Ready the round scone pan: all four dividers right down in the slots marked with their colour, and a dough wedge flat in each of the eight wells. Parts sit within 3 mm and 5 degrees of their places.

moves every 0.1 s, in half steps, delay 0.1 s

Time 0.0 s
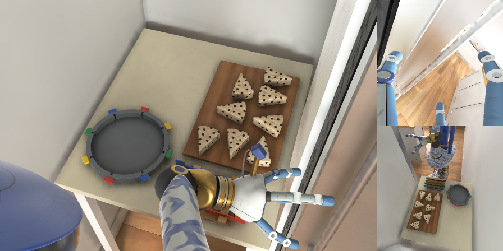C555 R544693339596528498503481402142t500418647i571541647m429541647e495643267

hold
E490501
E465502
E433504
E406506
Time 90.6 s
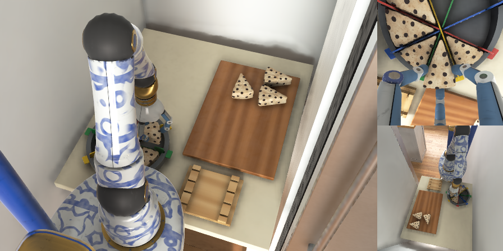C555 R459770439500600500545500590048t500468647i527516647m472516647e456638396

R503536505
R501538502500498500500
R500530500
R500520500
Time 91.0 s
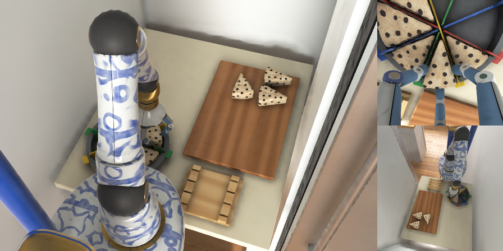C555 R460778440499600500542500591048t500468647i527516647m472516647e457642403

R502510499
hold
hold
hold
R497498499
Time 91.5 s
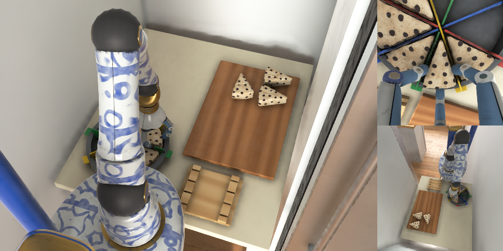C555 R460781440499600500542500591048t500468647i527516647m472516647e457644406

hold
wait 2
Rt500503499i497498499m504498499
R499496498t500499500i500500501m501500500
R499494498i501501500m499500500
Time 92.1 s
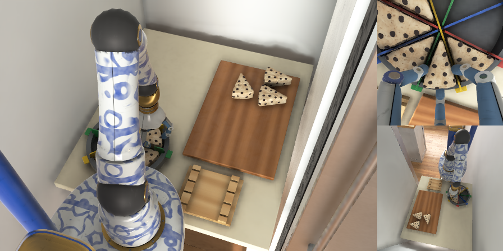C555 R459780440499600500542500591049t500467647i528516647m472516647e457644405

R500490500t500498500i501501500m498501500
R500480500t500498500i502501499
R504468502502500499500m498501500
R526454514511496498500
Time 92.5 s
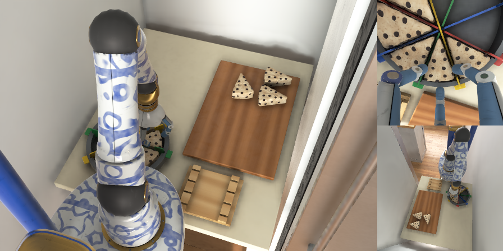C555 R459777440500600500542500591053t500465647i529517647m470517647e457642403

R551448528518492498500
R575456543523486494500
R591466556524484489500
R602476564520484487500
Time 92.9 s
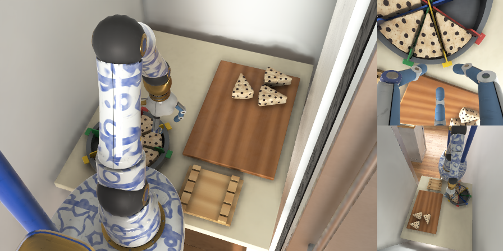C555 R472767448502599514534486593054t500465647i530518646m470517647e460638394

R604484565513484487500
R604490565507482488500
R605496566500482490500
R605500566494482492500
